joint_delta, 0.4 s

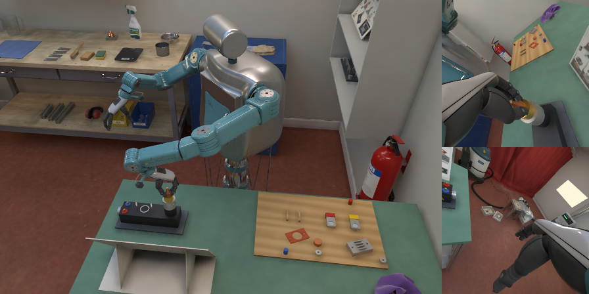R joints 29 47 -16 118 40 -90 31, 472 -315 249, 0 0 -100, 100 0 0, 96, tips 15 -12 123, 21 106 124, 4 106 125. L joints 87 10 -105 45 111 -110 -159, 475 174 195, -1 0 -100, 97 -25 0, 14, tips 21 -32 124, 24 -61 125, 6 -60 125. Torso joints 450. Base. Camera 866 1157 1283, -43 -64 -64, -83 56 -1

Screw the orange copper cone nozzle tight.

L494503514481515501546504t500503500i500497500m500498500 B500500500
